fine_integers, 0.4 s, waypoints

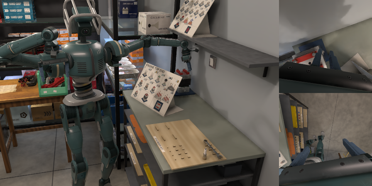R 359 -298 418, 0 0 -100, 0 -100 0, 110. L 217 809 224, 26 17 -95, 60 -80 2, 24. Base. Camera 1558 -638 842, -75 53 -40, 58 82 1
35933,-29825,41774,-31414,4,15,11000,21653,80926,22391,-28681,-9598,-4649,2418,0,0,0

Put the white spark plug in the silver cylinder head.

35955,-29832,41763,-31413,5,19,11000,21668,80922,22377,-28653,-9616,-4517,2418,4260,-1538,0
